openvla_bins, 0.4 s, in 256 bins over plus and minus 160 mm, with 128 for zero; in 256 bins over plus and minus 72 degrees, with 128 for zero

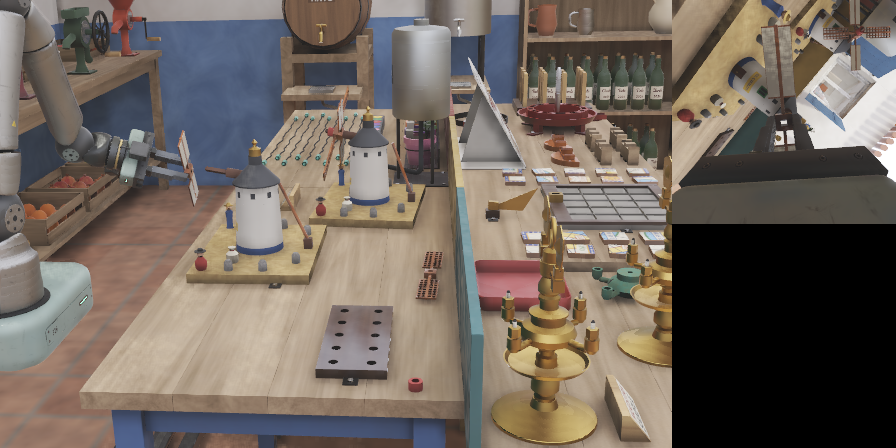R -318 -113 1860, 95 22 21, 11 -89 44, 23. Base. Camera 647, -3 -95 -31

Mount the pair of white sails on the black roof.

144 123 130 127 129 128 0 128 128 128
